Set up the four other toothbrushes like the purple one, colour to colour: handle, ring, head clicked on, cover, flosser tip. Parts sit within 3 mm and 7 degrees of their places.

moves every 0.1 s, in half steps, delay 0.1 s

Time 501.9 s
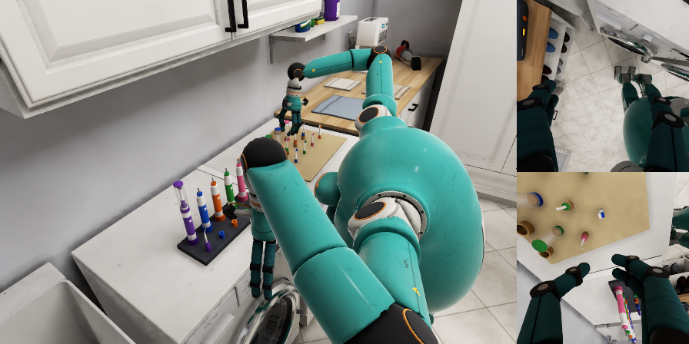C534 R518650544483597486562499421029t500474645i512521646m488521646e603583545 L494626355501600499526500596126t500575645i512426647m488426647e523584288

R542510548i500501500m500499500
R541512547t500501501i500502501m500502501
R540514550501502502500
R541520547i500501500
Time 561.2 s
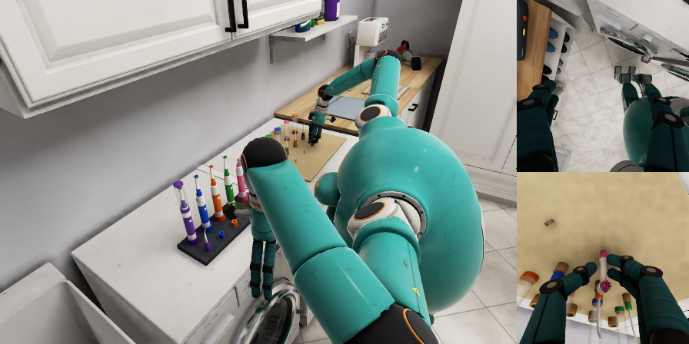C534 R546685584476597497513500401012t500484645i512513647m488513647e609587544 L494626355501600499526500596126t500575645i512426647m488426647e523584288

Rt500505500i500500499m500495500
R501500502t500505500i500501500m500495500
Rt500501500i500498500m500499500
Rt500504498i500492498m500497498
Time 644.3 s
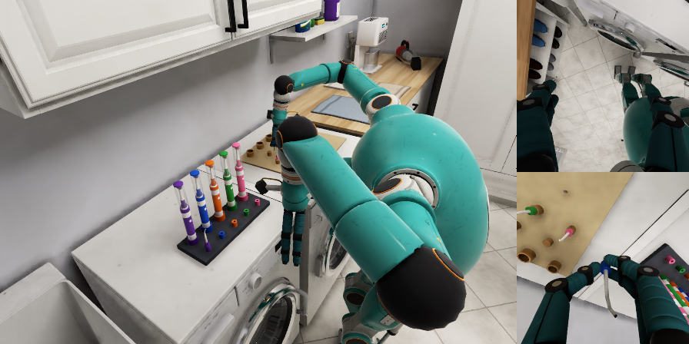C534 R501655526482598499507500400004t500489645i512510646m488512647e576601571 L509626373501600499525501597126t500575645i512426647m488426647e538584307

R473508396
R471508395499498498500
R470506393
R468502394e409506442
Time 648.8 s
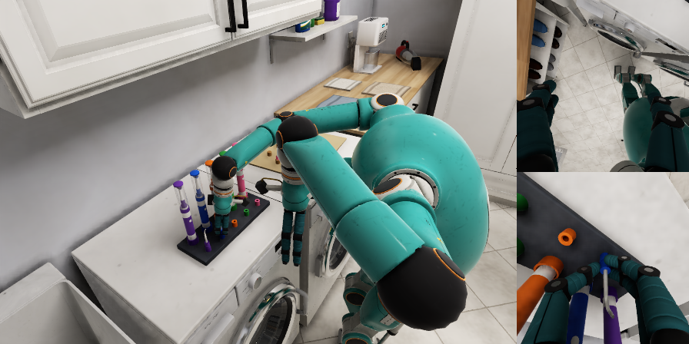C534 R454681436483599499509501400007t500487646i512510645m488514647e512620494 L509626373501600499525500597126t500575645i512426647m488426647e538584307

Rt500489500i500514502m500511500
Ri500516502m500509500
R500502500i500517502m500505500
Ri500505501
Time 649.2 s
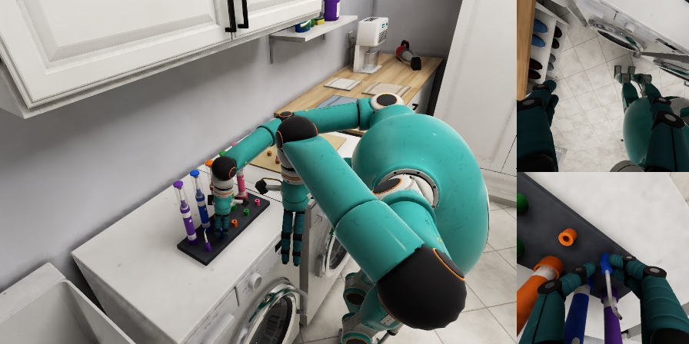C534 R454681436484599499509501400028t500478646i512522647m488523647e512620494 L509626373501600499525500597126t500575645i512426647m488426647e538584307

Ri500499500
Ri500496500
hold
R500498500
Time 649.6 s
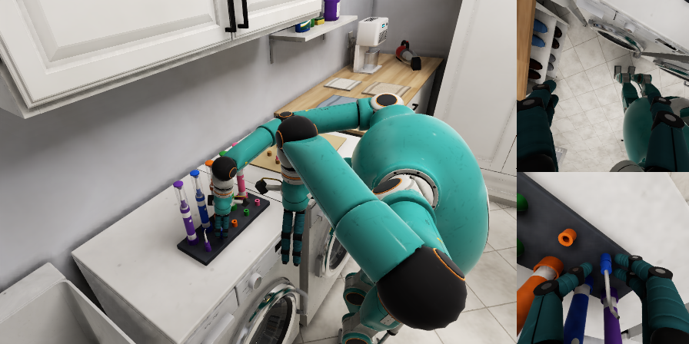C534 R454681436483599499509501400030t500476646i512524647m488523647e512620494 L509626373501600499525500597126t500575645i512426647m488426647e538584307

R500488500
R500470500
R500444500
R500422500
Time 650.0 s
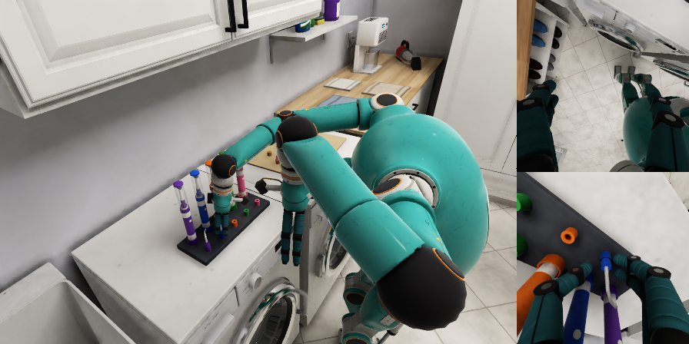C534 R454676436483599499508501400030t500476646i512523647m488523647e512616495 L509626373501600499525500597126t500575645i512426647m488426647e538584307

R502418499
R504422502499500498500
R516436513
R530448527
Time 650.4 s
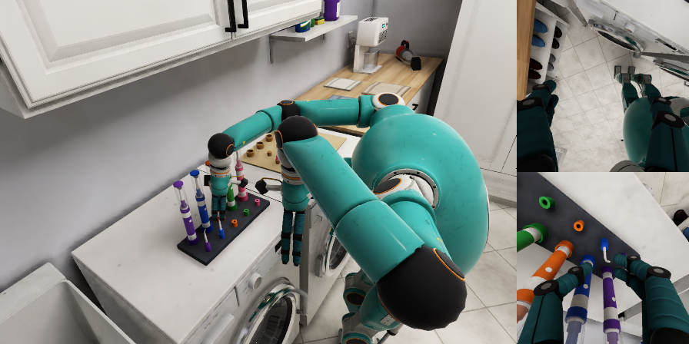C534 R455661436483599499508501400030t500476646i512523647m488523647e512609495 L509626373501600499525500597126t500575645i512426647m488426647e538584307

R549458548
R566464562
R570476574
R570486580500498500500
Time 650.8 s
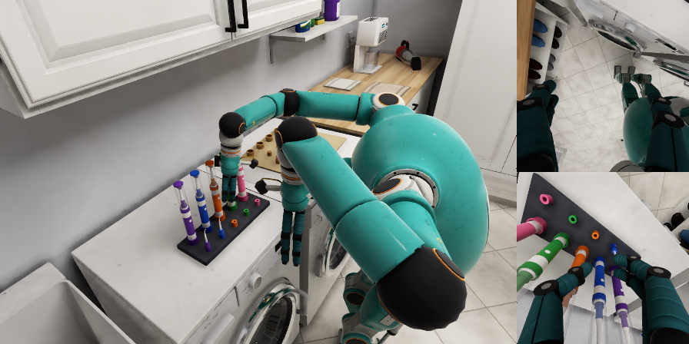C534 R467650448483599499508501400030t500476646i512523647m488523647e516604516 L509626373501600500525500597126t500575645i512426647m488426647e538584307

R564494585
R559502591
R551508595
R546512599502498499500
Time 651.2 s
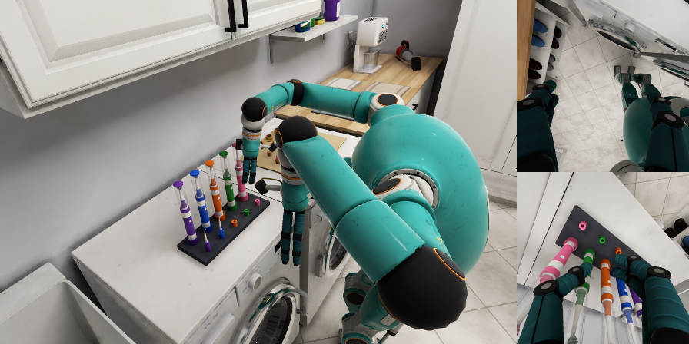C534 R479649465482598499509500400030t500476646i512523647m488523647e523604532 L509626373501600500525500597126t500575645i512426647m488426647e538584307

R544514598
R542514600500498500500
R544510598
R546504599500498500500e592490569
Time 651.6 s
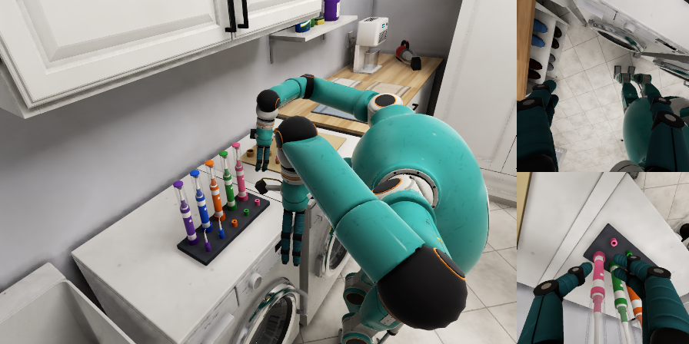C534 R490652490482598498511500401030t500476646i512523647m488523647e543606556 L509626373501600500525500597126t500575645i512426647m488426647e538584307

R550498596e599482562
R551494595501498502500
R550494596
R550492596
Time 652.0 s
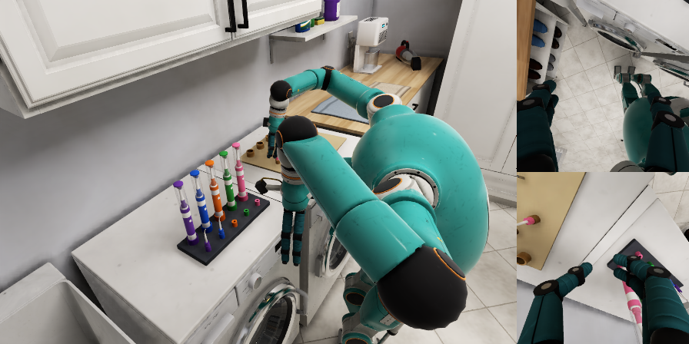C534 R501651511481598498512500401030t500476646i512523647m488523647e567602568 L509626373501600499525500597126t500575645i512426647m488426647e538584307

R546492594500498500500
R544494598
R543494601
R541496601503500500500
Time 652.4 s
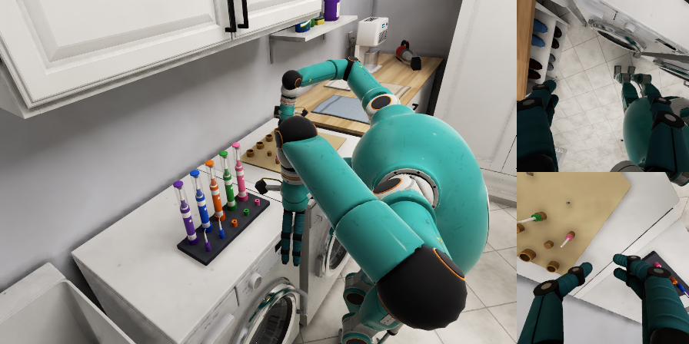C534 R511650533481598497513499401030t500476646i512523647m488523647e591596571 L509626373501600499525500597126t500575645i512426647m488426647e538584307

R537498603
R536500602
R535502603
R532506603
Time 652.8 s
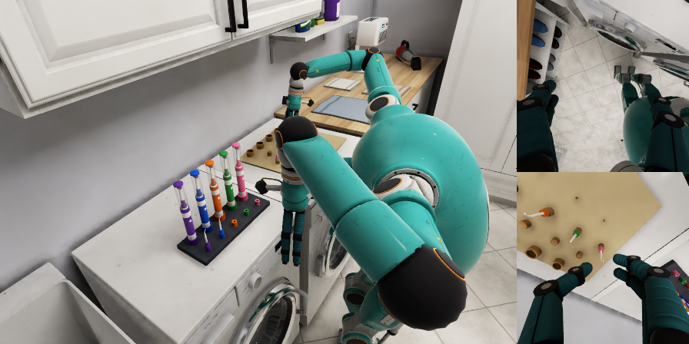C534 R519650555481598497513500401030t500476646i512523647m488523647e606588568 L509626373501600499525500597126t500575645i512426647m488426647e538584307

R531512601
R531520601503500500500
R526528587
R520536566
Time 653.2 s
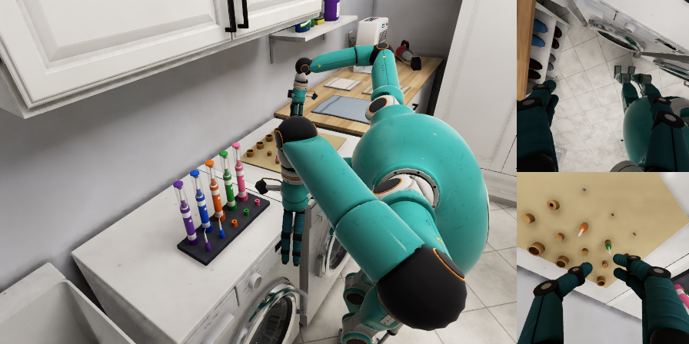C534 R525653575481598497513499401030t500476646i512523647m488523647e611586567 L509626373501600499525500597126t500575645i512426647m488426647e538584307

R511540542
R504536517
R501526504
R500514500
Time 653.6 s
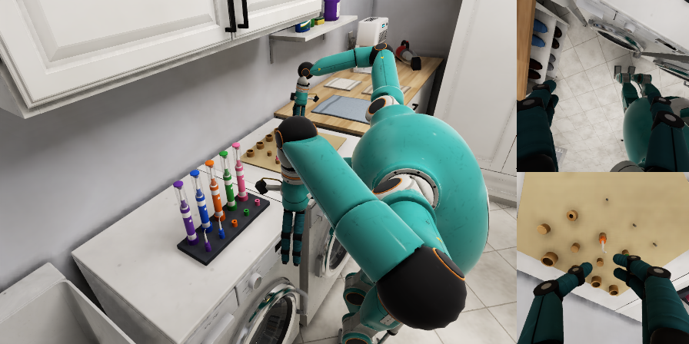C534 R528661585481598497513499401030t500476646i512523647m488523647e610587567 L509626373501600499525500597126t500575645i512426647m488426647e538584307

R500506500
R500504500
R500504500
hold
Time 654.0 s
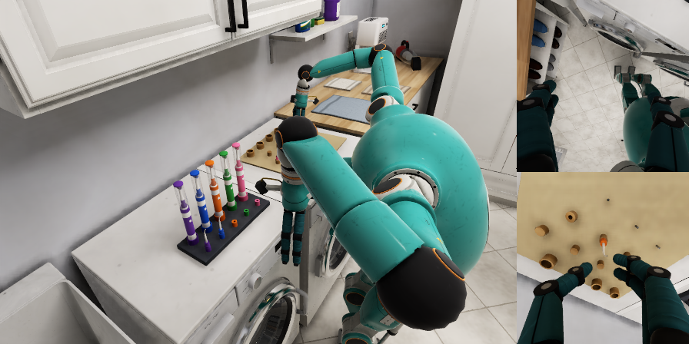C534 R528663585481598497513500401030t500476646i512523647m488523647e610587567 L509626373501600499525500597126t500575645i512426647m488426647e538584307

hold
hold
R500512500
R501530502
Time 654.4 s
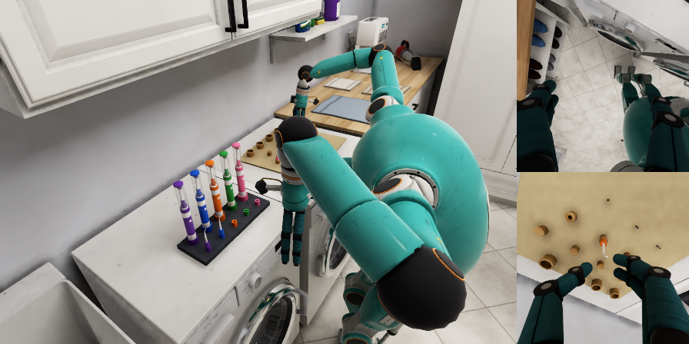C534 R528664585481598497513500401030t500476646i512523647m488523647e610587567 L509626373501600499525500597126t500575645i512426647m488426647e538584307

R501552502
R500568503
R498572501
R501562502
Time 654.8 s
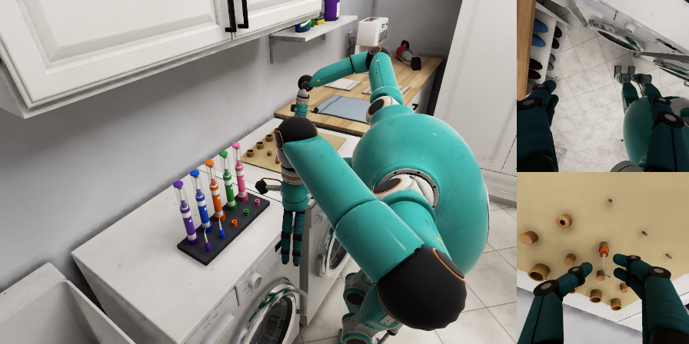C534 R528678585481598497513499401030t500476646i512523647m488523647e607592569 L509626373501600499525500597126t500575645i512426647m488426647e538584307

R500540500
R500522500
R500512500
R500508500
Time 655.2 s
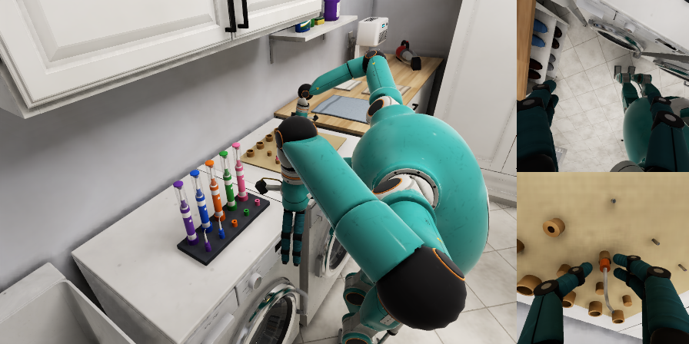C534 R528684585481598497513499401030t500476646i512523647m488523647e605594570 L509626373501600499525500597126t500575645i512426647m488426647e538584307

hold
hold
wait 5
R498496501t500505500i500494500m500494500
R498494501
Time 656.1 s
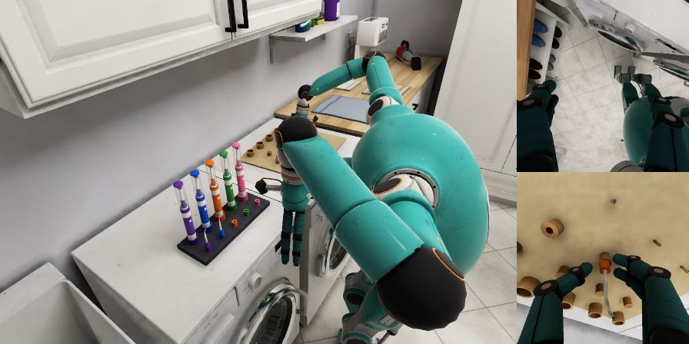C534 R528685585481598497513499401028t500477646i512521647m488522647e605594570 L509626373501600499525500597126t500575645i512426647m488426647e538584307

R498496501t500505500i500494500m500494500
Rt500505500i500494500m500494500
Rt500505500i500494500m500494500
Rt500505500i500494500m500494500
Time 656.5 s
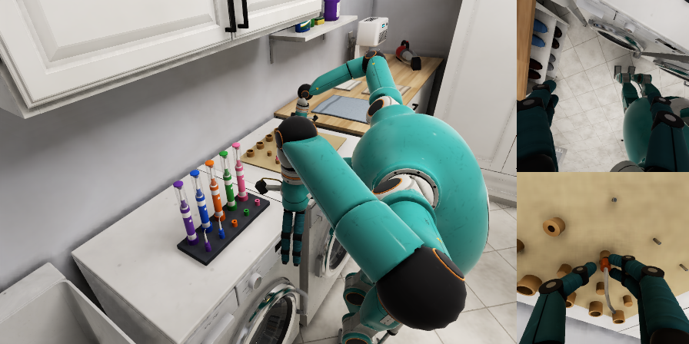C534 R528684585481598497513500401015t500483646i512515647m488515647e605594570 L509626373501600499525500597126t500575645i512426647m488426647e538584307

Rt500505500i500494500m500494500
Rt500505500i500494500m500494500
Rt500501499i500498499m500498499
Rt500504498i500496498m500496498
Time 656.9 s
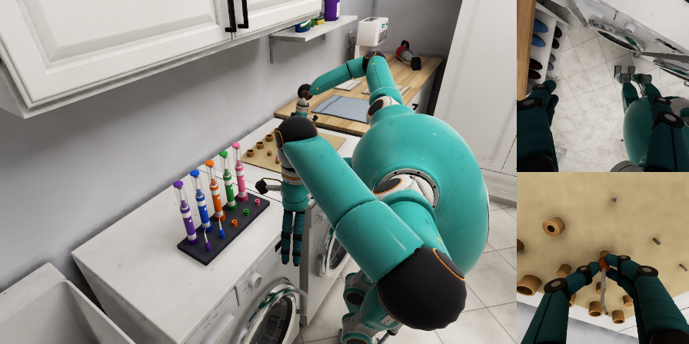C534 R528684585481598497513499401006t500487646i512510648m488511648e605594570 L509626373501600499525500597126t500575645i512426647m488426647e538584307

Rt500507497i500494497m500494497
Rt500509496i500493497m500493497
hold
Ri500492497m500492497
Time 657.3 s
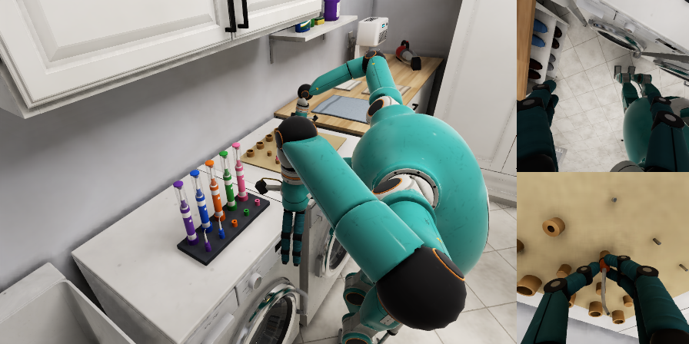C534 R528684585481598497513499401004t500488645i512510647m488510647e605594570 L509626373501600499525500597126t500575645i512426647m488426647e538584307

Rt500506498i500493498m500493498
Rt500505499i500494498m500494498
R500494500
R500486500t500506498i500495498
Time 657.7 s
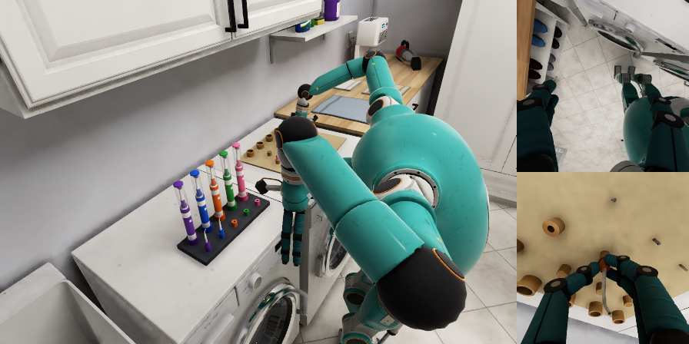C534 R528684585481598497513499401005t500488646i512509647m488510647e605594570 L509626373501600499525500597126t500575645i512426647m488426647e538584307

R500478500
R500474500
R500480500
R499486498
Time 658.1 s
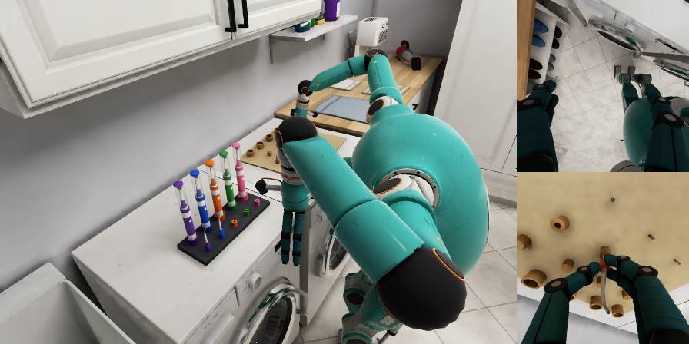C534 R528679585481598497513500401005t500488646i512509647m488510647e606592569 L509626373501600499525500597126t500575645i512426647m488426647e538584307

R499490498
R500492500
hold
hold
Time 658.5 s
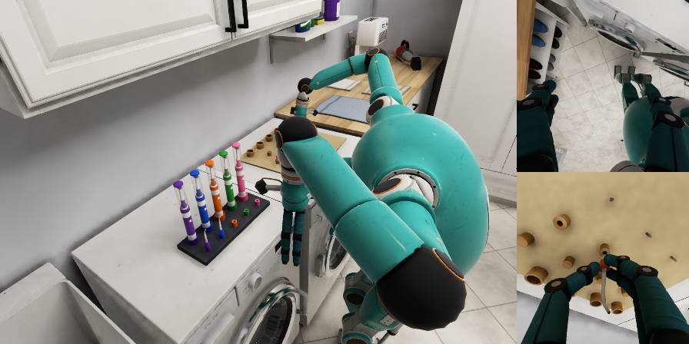C534 R528677585481598497513500401005t500488646i512509647m488510647e607591569 L509626373501600499525500597126t500575645i512426647m488426647e538584307

R500500500
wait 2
R499486498
R497470497
R491448489
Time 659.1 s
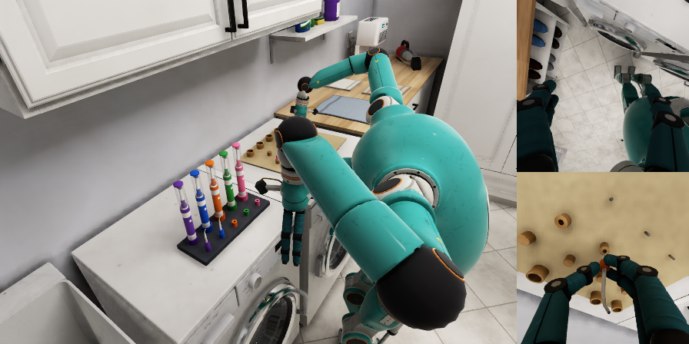C534 R528675585481598497513500401005t500488646i512509647m488510647e607591569 L509626373501600499525500597126t500575645i512426647m488426647e538584307

R484432480
R471430464
R459438446
R451452429
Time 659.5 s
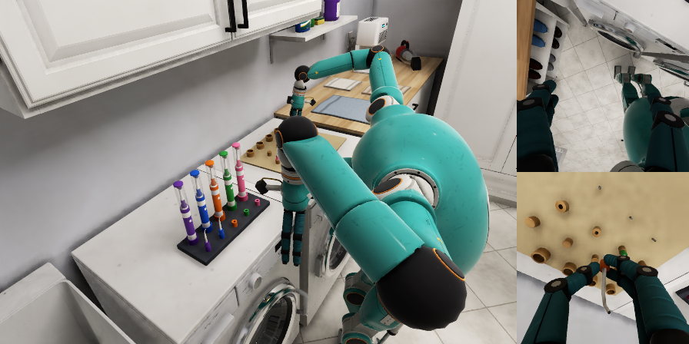C534 R521659577481598498513500401005t500488646i512509647m488510647e607589569 L509626373501600499525501597126t500575645i512426647m488426647e538584307

R445464416
R447474406e452518511
R452482403
R457488399
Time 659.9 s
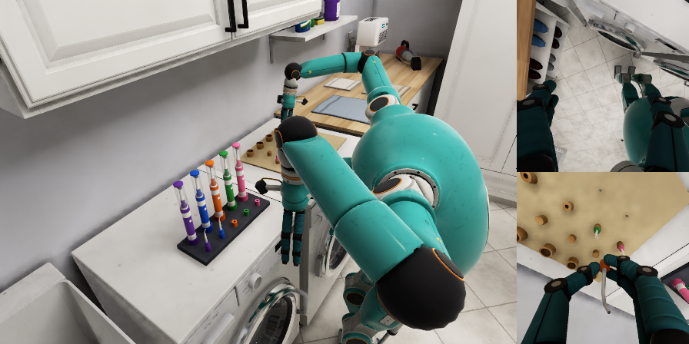C534 R510652558481598499513501401005t500488646i512509647m488510647e596594571 L509626373501600499525501597126t500575645i512426647m488426647e538584307

R463496397
R464496395500502500500
R467500396
R469500391
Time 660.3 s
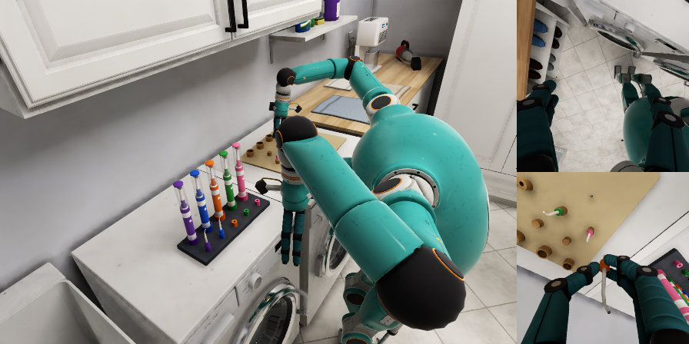C534 R502651535481598500512502401005t500488646i512509647m488510647e580599571 L509626373501600499525501597126t500575645i512426647m488426647e538584307

R470500390
R472502392
R474504395e407510465
R474504395500502500500e407502455
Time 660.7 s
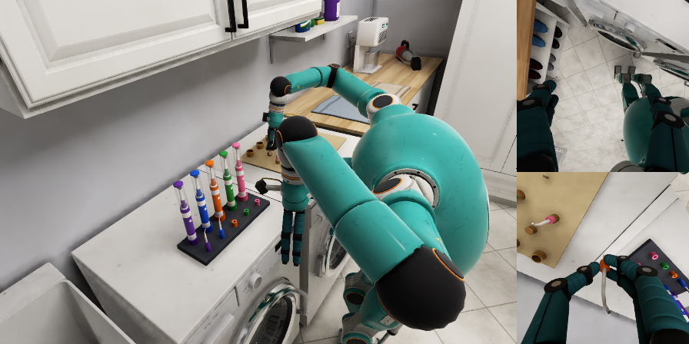C534 R496651511481598500512503401005t500488646i512509647m488510647e559603565 L509626373501600499525501597126t500575645i512426647m488426647e538584307

R473502393502502499500e405506446
R470500393
R470506393
R464506395500500500500
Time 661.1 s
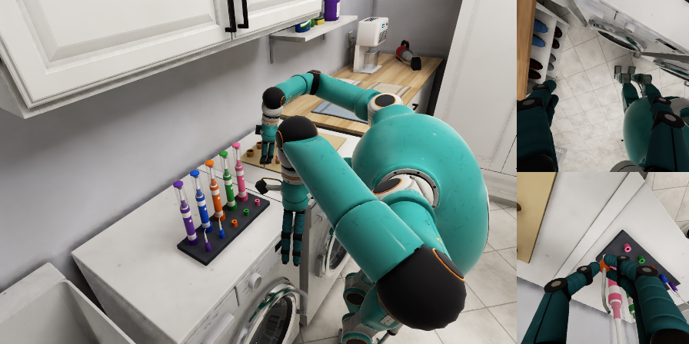C534 R491652490481598502511504401005t500488646i512509647m488510647e543604555 L509626373501600499525501597126t500575645i512426647m488426647e538584307

R458510400501502502500
R450516404
R444524409500500500500
R438530417
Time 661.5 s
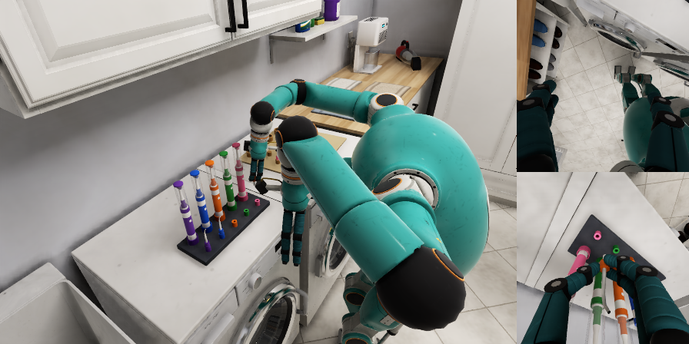C534 R479655466481598503510505401005t500488646i512509647m488510647e523607532 L509626373501600499525501597126t500575645i512426647m488426647e538584307

R437538425t500507497m500493497
R440548435t500508497i500494498
R446554446t500509496i500494497
R464550468m500492497
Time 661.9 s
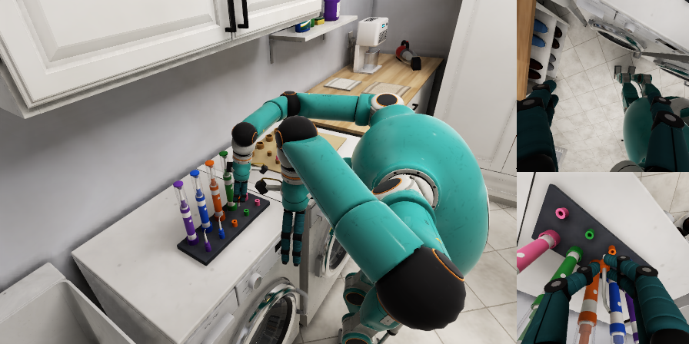C534 R468664452482598503510505401004t500488645i512509647m488510647e516610518 L509626373501600499525501597126t500575645i512426647m488426647e538584307

R481542487500500503500t500508496
R493528498t500507497i500495498m500493497
R498516501t500505498i500496499m500494498
R498508501
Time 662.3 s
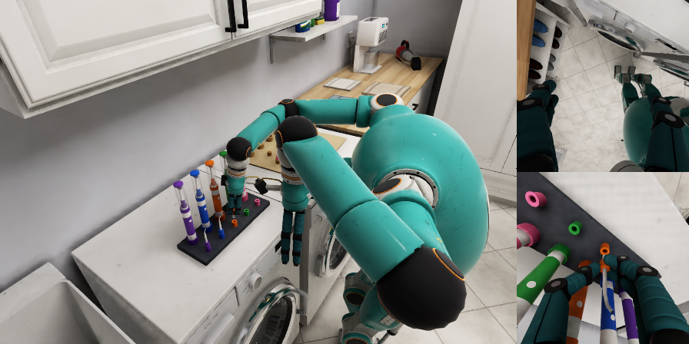C534 R464672449481598503510505401004t500488645i512509647m488510647e514616512 L509626373501600499525501597126t500575645i512426647m488426647e538584307

R500506500
Rm500494497
hold
hold
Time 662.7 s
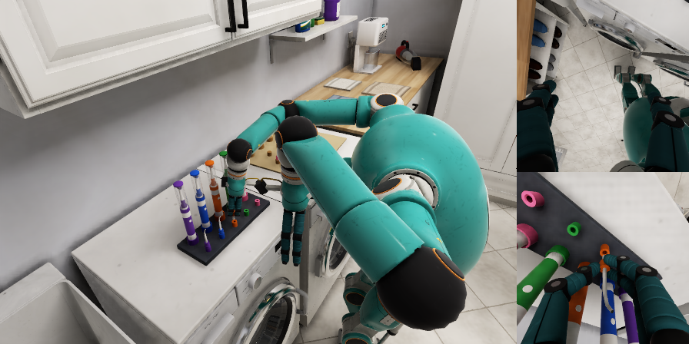C534 R464673449481598503510505401004t500488645i512509647m488510647e515616512 L509626373501600499525500597126t500575645i512426647m488426647e538584307

R498504501497500497500
R498510501496502495500
R498514501496502495500
R500514500
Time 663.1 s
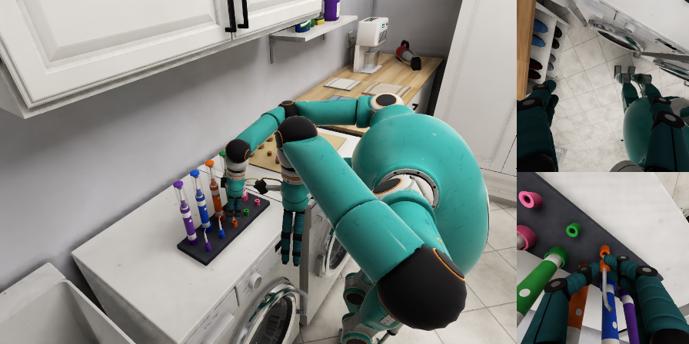C534 R464675449483599501510503401004t500488645i512509647m488510647e515617512 L509626373501600499525500597126t500575645i512426647m488426647e538584307

R500512500
R500514500
R500518500
R500520500
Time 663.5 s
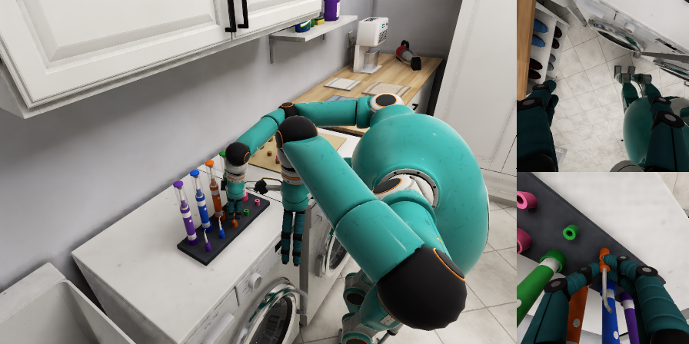C534 R464678449484599501510503401004t500488645i512509647m488510647e515619512 L509626373501600499525500597126t500575645i512426647m488426647e538584307

R500516500
R500512500
R500508500
hold
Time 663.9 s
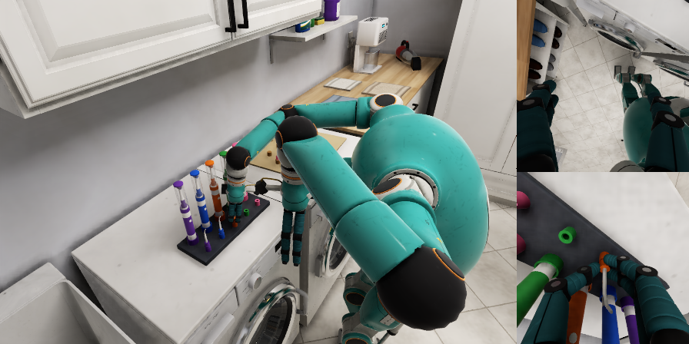C534 R464680449483599501510503401004t500488645i512509647m488510647e515621512 L509626373501600499525500597126t500575645i512426647m488426647e538584307

Rt500506497
Rt500507497i500495498m500493497
Rt500506498i500496498m500494498
R500504503t500502500i500499500m500498500
Rt500499500i500501500m500501500
Rt500498500i500502500m500502500
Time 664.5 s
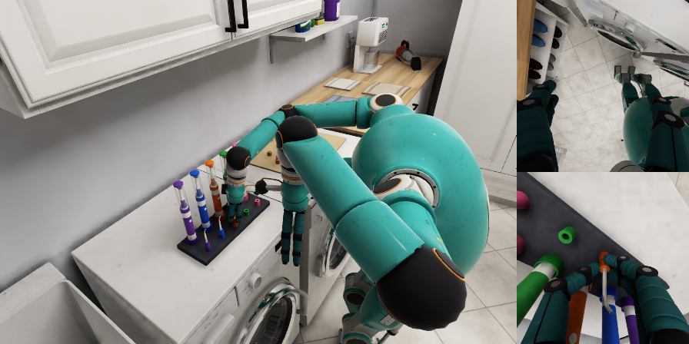C534 R464680449483599501510502401005t500488645i512509647m488511647e515621512 L509626373501600499525500597126t500575645i512426647m488426647e538584307

Rt500497500i500504500m500503500
Rt500496500i500505501m500505500
R500504500t500490500i500515500m500512499
Rt500492500i500517500
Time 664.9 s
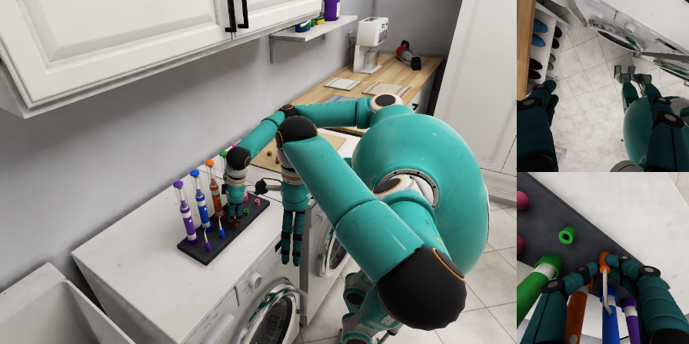C534 R464681449483599501510503401016t500482645i512514646m488517647e515621512 L509626373501600499525500597126t500575645i512426647m488426647e538584307

R500502500i500513500m500507500
Rt500498500i500503500m500502500
Ri500498500
hold
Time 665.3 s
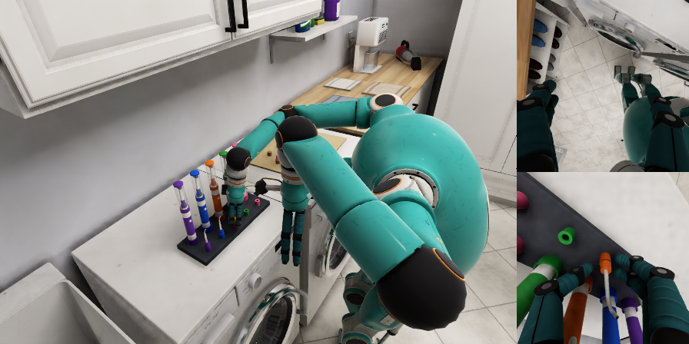C534 R464681449483599501510503401030t500477645i512525646m488523646e515621512 L509626373501600499525500597126t500575645i512426647m488426647e538584307

hold
hold
hold
hold
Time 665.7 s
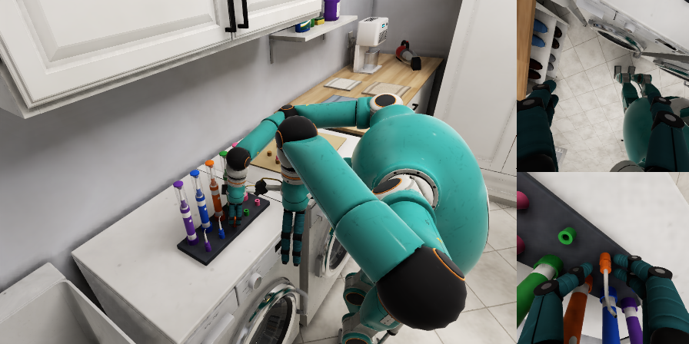C534 R464681449483599501510503401029t500477645i512523646m488523646e515621512 L509626373501600499525500597126t500575645i512426647m488426647e538584307

R500498500t500505500i500496500m500496500
R500496500
Rt500505500i500496500m500496500
Rt500505500i500496500m500496500
Rt500505500i500496500m500496500
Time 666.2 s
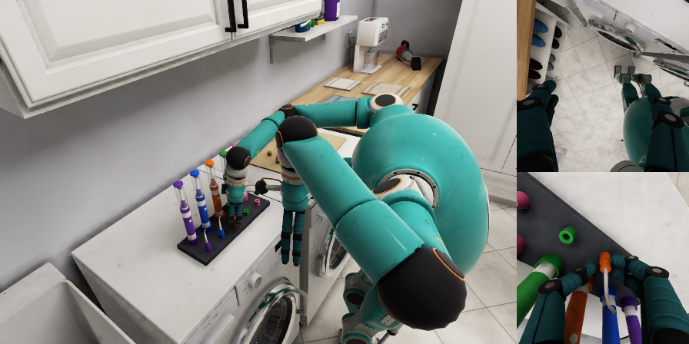C534 R464680449483599501510503401020t500482645i512519646m488519646e515621512 L509626373501600499525500597126t500575645i512426647m488426647e538584307

Rt500505500i500496500m500496500
Rt500505500i500496500m500496500
Rt500505500i500496500m500496500
Rt500505500i500496500m500496500
